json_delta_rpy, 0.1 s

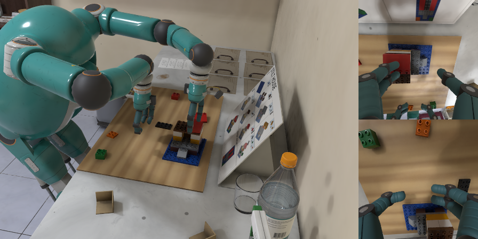R 400 -88 80, 0 -1 -100, 2 100 -1, 46, tips 0 -32 130, 12 31 131, -12 31 130. L 577 -89 135, -3 -10 -99, -1 -100 10, 77, tips 0 48 145, 12 -46 146, -12 -46 147. Base. Camera 738 -1040 739, -18 83 -52, 97 24 4

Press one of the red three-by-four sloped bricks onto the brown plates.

{"left": {"position": {"x": -0.8, "y": -0.1, "z": -4.1}, "rotation": {"roll": -0.1, "pitch": -0.4, "yaw": 0.0}}}
